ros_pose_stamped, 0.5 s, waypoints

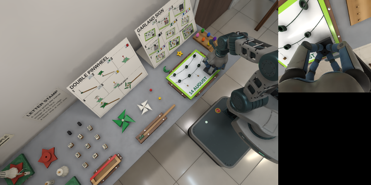R -21 -409 56, 0 0 -100, -34 94 0, 21, tips 0 -19 156, 20 0 157, 0 21 157, -20 0 156. Base. Camera 561 -275 1040, -14 -31 -94, -74 67 -11
pose: {position: {x: -0.0209, y: -0.4086, z: 0.0558}, orientation: {x: -0.174, y: 0.985, z: 0.000, w: 0.000}}
gripper: {position: 0.0207}
thumb: {thumb_x: 0.0000, thumb_y: -0.0190, thumb_z: 0.1564}
index: {index_x: 0.0197, index_y: 0.0000, index_z: 0.1568}
middle: {middle_x: 0.0000, middle_y: 0.0207, middle_z: 0.1569}
ring: {ring_x: -0.0199, ring_y: 0.0000, ring_z: 0.1563}
base: {forward: 0.0000, left: 0.0000, turn_left: 0.000}

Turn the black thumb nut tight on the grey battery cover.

pose: {position: {x: -0.0212, y: -0.4087, z: 0.0567}, orientation: {x: -0.136, y: 0.991, z: 0.000, w: 0.000}}
gripper: {position: 0.0246}
thumb: {thumb_x: 0.0000, thumb_y: -0.0214, thumb_z: 0.1564}
index: {index_x: 0.0222, index_y: 0.0000, index_z: 0.1571}
middle: {middle_x: 0.0000, middle_y: 0.0234, middle_z: 0.1570}
ring: {ring_x: -0.0221, ring_y: 0.0000, ring_z: 0.1568}
base: {forward: -0.0001, left: 0.0000, turn_left: 0.000}
